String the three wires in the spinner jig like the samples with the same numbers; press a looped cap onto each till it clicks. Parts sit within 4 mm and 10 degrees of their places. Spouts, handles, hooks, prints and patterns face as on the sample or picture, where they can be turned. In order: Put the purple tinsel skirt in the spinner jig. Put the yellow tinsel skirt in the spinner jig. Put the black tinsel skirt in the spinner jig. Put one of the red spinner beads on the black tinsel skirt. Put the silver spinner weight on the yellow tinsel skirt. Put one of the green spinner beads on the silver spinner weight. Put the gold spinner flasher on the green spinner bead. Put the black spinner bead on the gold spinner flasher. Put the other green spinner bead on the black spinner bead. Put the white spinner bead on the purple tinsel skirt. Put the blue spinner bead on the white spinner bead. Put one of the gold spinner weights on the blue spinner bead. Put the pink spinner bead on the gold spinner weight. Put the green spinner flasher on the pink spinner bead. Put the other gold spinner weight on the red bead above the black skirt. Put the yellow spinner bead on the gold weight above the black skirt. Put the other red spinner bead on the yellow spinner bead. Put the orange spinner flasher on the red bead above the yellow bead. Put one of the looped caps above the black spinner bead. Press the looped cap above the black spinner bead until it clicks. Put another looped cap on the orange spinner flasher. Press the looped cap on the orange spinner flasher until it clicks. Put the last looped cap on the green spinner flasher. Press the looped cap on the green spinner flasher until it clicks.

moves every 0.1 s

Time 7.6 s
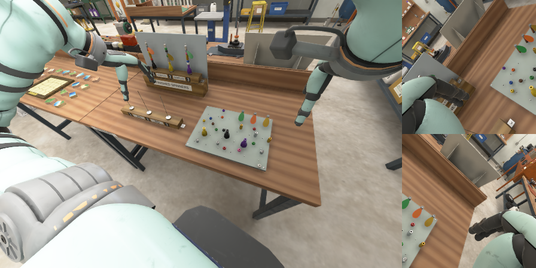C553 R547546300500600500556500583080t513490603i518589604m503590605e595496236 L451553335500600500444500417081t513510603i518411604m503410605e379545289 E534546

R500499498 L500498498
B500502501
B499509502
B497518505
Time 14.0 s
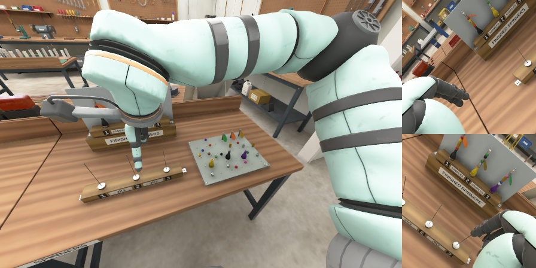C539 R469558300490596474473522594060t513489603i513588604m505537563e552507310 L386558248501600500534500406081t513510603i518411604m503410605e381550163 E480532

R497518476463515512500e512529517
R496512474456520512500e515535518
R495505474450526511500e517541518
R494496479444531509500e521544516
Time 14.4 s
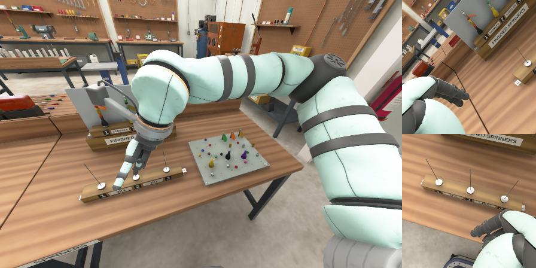C539 R466562287460559430490573567060t513489603i513588604m505537563e559521318 L386558248501600500534500406081t513510603i518411604m503410605e381550163 E480532

R492486488438534508500e526548513
R492474504433538507500e528549508
R494464526428541506500e533551503
R501458552424542506500e537552497
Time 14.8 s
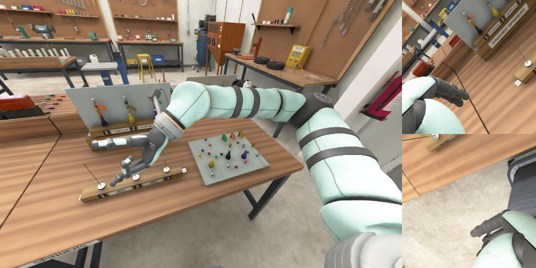C539 R460550289417482447495597476060t513489603i513588604m505537563e572541321 L386558248501600500534500406081t513510603i518411604m503410605e381550163 E480532

R512460579421542507500e540551491
R529468601420542510500
R549485616419542512500
R568506618419540515500
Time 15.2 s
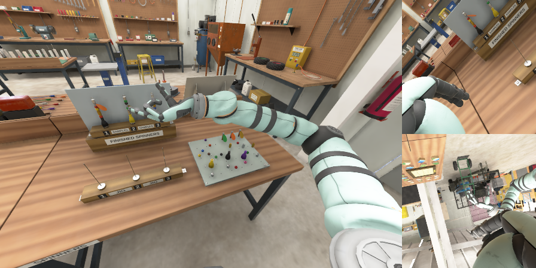C539 R472537335418466546447515417060t513489603i513588604m505537563e589560315 L386558248501600500534500406081t513510603i518411604m503410605e381550163 E480532

R585525609421539518500
R596542592424537520500
R601554571429536522500
R602559549434535523500e532515466
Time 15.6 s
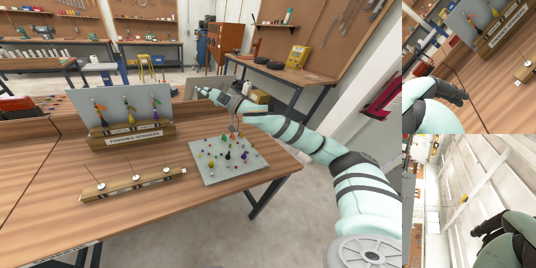C539 R513556377459535584427432492060t513489603i513588604m505537563e607569301 L386558248501600500534500406081t513510603i518411604m503410605e380550163 E480532

R597559528440534523500e528511467
R588555509446532522500e525504469
R578547496453531520500e521499472
R567539487459528518500e518497474
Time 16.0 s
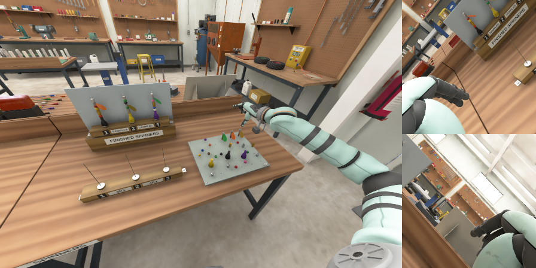C540 R552582382471582549468444576060t513489603i513588604m505537563e618570287 L386558248500600500534500406081t513510603i518411604m503410605e380550163 E480532

R556531481464525515500e514493479
R545524478469522512500e512491482
R534517479475518510500e509490487
R526511482480514508500e507491490
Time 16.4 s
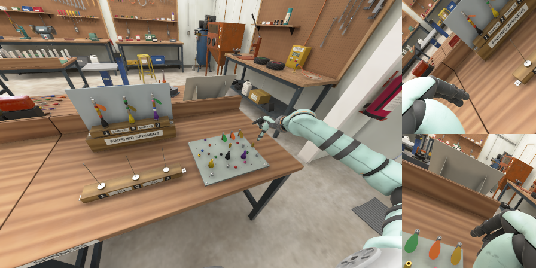C539 R571594373463591517505483598060t513489603i513588604m505537563e624567279 L386558248500600500534500406081t513510603i518411604m503410605e380550163 E480532

R519506485485511506500e505493492
R511503489491507503500e503496495
R505501494495503501500
R502499498
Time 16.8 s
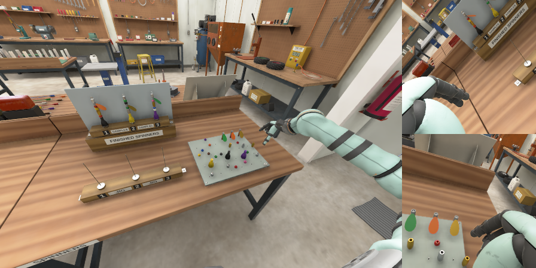C539 R577597368458591507517500599060t513489603i513588604m505537563e626565276 L386558248500600500534500406081t513510603i518411604m503410605e380550163 E480532

R501498499500500500500
R500498499
hold
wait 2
R500498498
